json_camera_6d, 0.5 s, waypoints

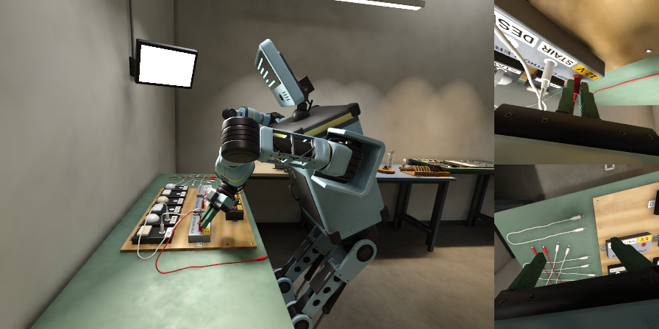R -113 -87 1444, -5 98 21, 14 21 -97, 110. L -155 206 845, -56 79 -24, 61 20 -77, 11. Base. Camera 443, 5 -98 -21
{"right": {"position": [-0.113, -0.087, 1.444], "rotation": [0.988, 0.019, 0.150, 0.142, 0.215, -0.966], "gripper": 0.110}, "left": {"position": [-0.155, 0.206, 0.845], "rotation": [0.560, 0.578, 0.594, 0.611, 0.196, -0.767], "gripper": 0.011}, "base": [0.000, 0.000, 0.000]}

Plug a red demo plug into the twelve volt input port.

{"right": {"position": [-0.114, -0.087, 1.444], "rotation": [0.989, 0.019, 0.150, 0.142, 0.215, -0.966], "gripper": 0.110}, "left": {"position": [-0.156, 0.222, 0.848], "rotation": [0.570, 0.566, 0.596, 0.609, 0.196, -0.769], "gripper": 0.000}, "base": [0.000, 0.000, 0.000]}
